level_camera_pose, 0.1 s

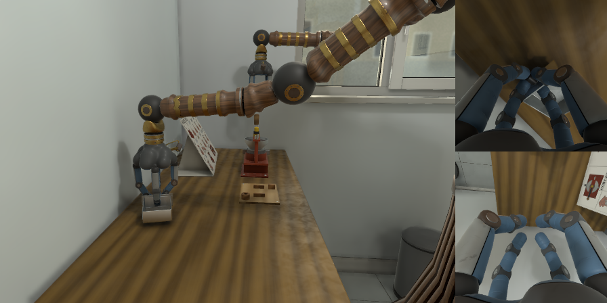R 165 99 1557, 0 100 0, -71 0 71, 28, tips 0 -24 179, 24 0 179, 0 24 179, -24 -1 179. L -224 376 899, 0 100 1, 98 0 20, 9, tips 0 14 179, 16 0 179, 0 -14 179, -24 0 179. Base. Camera 420, 0 24 97, 100 0 0
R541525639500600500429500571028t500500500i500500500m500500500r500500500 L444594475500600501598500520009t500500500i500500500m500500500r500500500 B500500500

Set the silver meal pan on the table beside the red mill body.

L453590479500600500599500512000t500484491i477501487m500522486r522501488
